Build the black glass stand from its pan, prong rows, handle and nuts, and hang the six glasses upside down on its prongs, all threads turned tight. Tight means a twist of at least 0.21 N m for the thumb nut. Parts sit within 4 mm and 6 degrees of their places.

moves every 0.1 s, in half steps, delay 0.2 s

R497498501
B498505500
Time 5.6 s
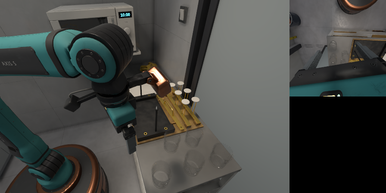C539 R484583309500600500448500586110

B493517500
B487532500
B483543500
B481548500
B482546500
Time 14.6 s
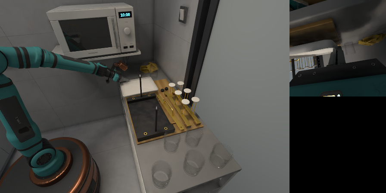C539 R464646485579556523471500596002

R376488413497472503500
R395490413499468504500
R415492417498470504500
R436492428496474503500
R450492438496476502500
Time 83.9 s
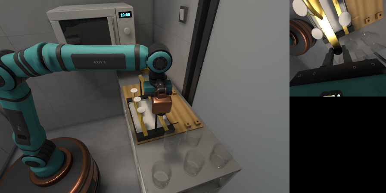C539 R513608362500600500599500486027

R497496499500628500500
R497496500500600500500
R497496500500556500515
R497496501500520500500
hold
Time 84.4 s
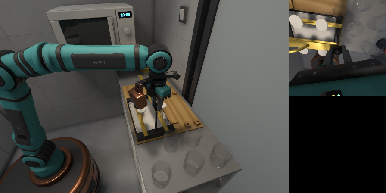C539 R513608362500600500548500412027

R497498501
hold
R497498501498470499500
R497498501498426499500
R497496501500388500500
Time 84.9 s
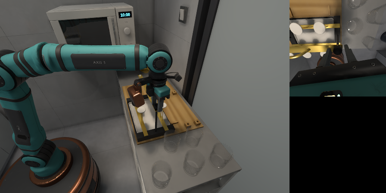C539 R513608362500600500545500411042

R497496500500372500500
R497496500500368500500
R497498502499366498500
R496498501500366500500
R496498500500366500500
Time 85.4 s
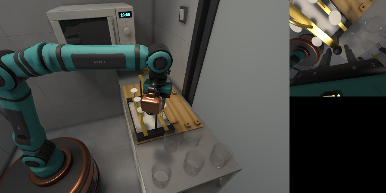C539 R513608362500600500598500478042

R496496500500368500500
R497496501501368498500
R497496501501368498500
R497498500500366500500
R497498500499366498500
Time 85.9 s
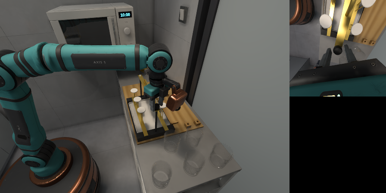C539 R513608362500600500568500574042

R498496501499366498500
R496496501500368500500
R496496500500368500500
R498498502500368500500
R497496501500366500500
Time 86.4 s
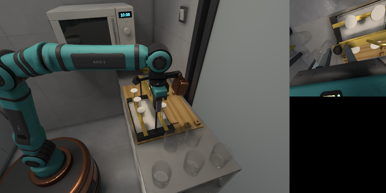C539 R513608362500600500470500595042

R497496500500366500500
R497498500500368500500
R497498499500368500500
R498498501500396500500
R498496500500440500460
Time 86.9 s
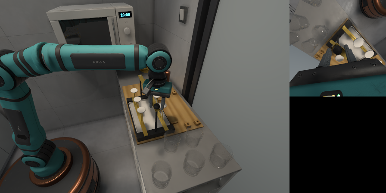C539 R513608362501600500402501522042

R498496502500480500460
R498496502500498500469
hold
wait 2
R498496502500506500500
R498496502500518500500
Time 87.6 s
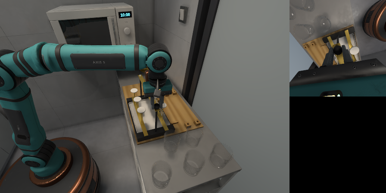C539 R513608362501600500401501485027

R498496502500552500500
R498496502500588500500
R498496500500614500500
R496496501500622500500
R496496501500624500500
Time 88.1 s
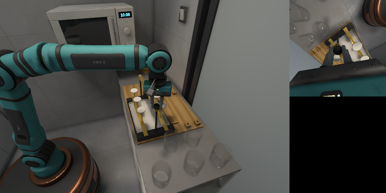C539 R513608362501600500402501522027

R497498502502622499500
R498498501502622499500
R497498500503622500500
R497498501502622501500
R498498501500622500500
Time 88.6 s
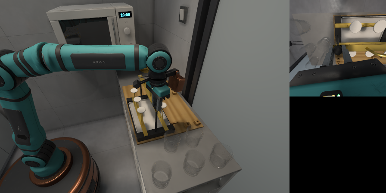C539 R513608362500600500462501593027

R498498502500622500500
R498498500500620500500
R498498501500612500500
R498498501500602500500
R498498501502588499500
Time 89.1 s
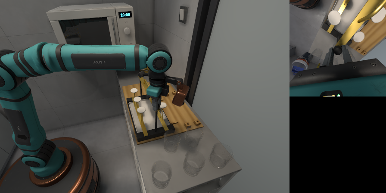C539 R513608362500600500554500584027

R497496500501574499500
R497496500501560498500
R497496501501550498500
R497496501500544500500
R497498501500538500500
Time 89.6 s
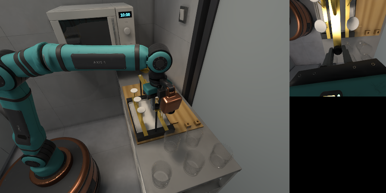C539 R513608362500600500592500538027

R498498501500526500500
R498498501500516500500
R498496502500512500500
R498496502500510500500
R498496500500510500500
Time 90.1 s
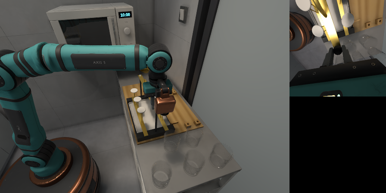C539 R513608362500600500598500518026

R498498500500510500500
hold
hold
hold
hold
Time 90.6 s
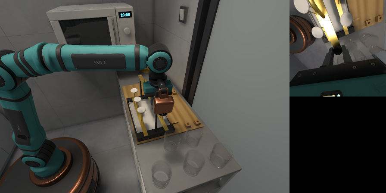C539 R513608362500600500599500512026

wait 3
R498496502500506498500
R498496502500510498500
R498496502500516500500
R498496502500520500500
hold
hold
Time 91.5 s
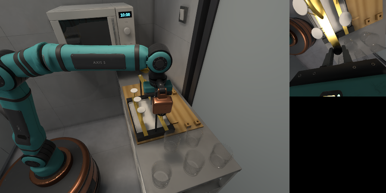C539 R513608362500600500600500505027

hold
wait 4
R498498500500506498500
R498498500500510498500
R498498500500516500500
R498496500500520500500
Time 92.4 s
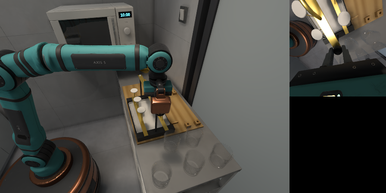C539 R513608362500600500600500502027

hold
hold
hold
hold
hold
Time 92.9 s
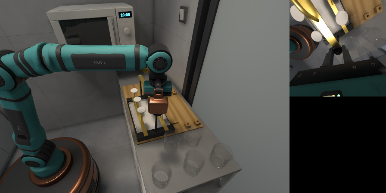C539 R513608362500600500600500493027

hold
hold
hold
R498496500500510500500
R498496500500518500500
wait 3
R498496502500504498517
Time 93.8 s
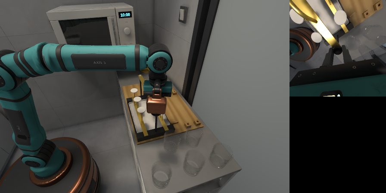C539 R513608362500600500599500487027

hold
hold
R496498501
R496496501
R496482501
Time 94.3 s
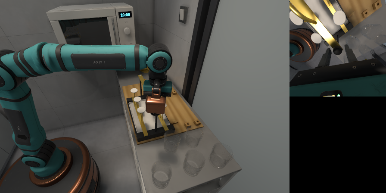C539 R513608362500600500599500485044

R497464505500498500500
R502442528500490502500
R509430557498480502503
R517430595499468504500
R522438622500458504500
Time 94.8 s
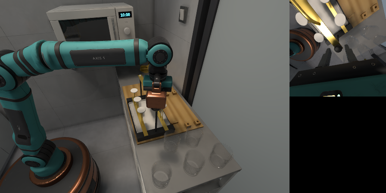C539 R513601365500600500599500488044

R527446639500452504500
R527452645502450502500
R528462644502450502500
R527476641502452502500
R526496637502452501500
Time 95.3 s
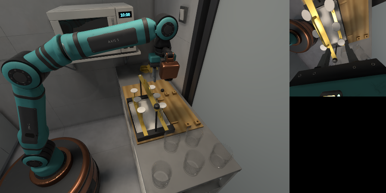C539 R519588393497600499598503522047

R525518636502454501500
R523540632503456499500
R525560628501458498500
R525574626501460498500
R524582625501460498500
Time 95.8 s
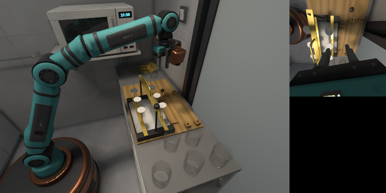C539 R526593426497600498581503558047

R525590624503462497500
R524592618503464497500
R520600602503468497500
R516610584503474497500
R510622553503484498500
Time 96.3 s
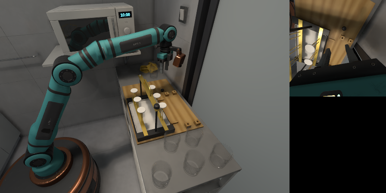C539 R532611451499600498563502578047

R504630529502492499500
R502622511502496499500
R499602503
R499566498
R497536499
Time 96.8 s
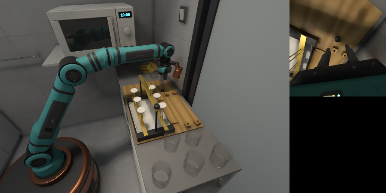C539 R534639461500600499554501584047

R497512499
hold
hold
hold
hold
R497504499
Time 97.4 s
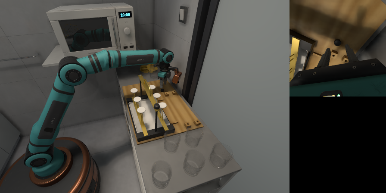C539 R534646461500600500554500584047

R497514499499500498497
R497532502
R495546503500500500500
R495552503
R494546502500498500500
R494530502
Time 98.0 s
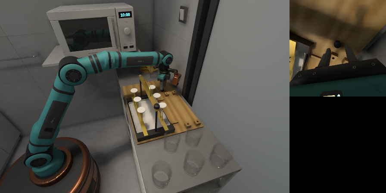C539 R534652461500600499554500584044

R496514500
R497504499
hold
R498498501502500499460
R498498501502500499460
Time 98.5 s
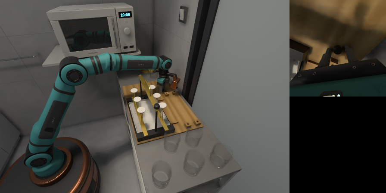C539 R533659462500600499553500585044

R498498501500500500468
hold
hold
hold
hold
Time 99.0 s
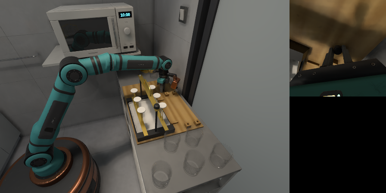C539 R533659462500600500553500585027

hold
R497484499
R497464499
R496424498500496500500
R493394497500488500500
R489390493500468500500
R479408489500446500500
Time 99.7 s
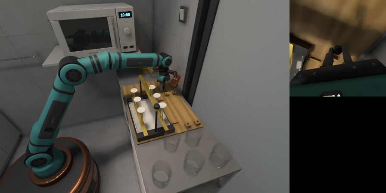C539 R533648462500600500551500586027

R474428484501428502500
R470436484501418502500
R469440484501414502500
R470442484500414502500
R470442482500414502500
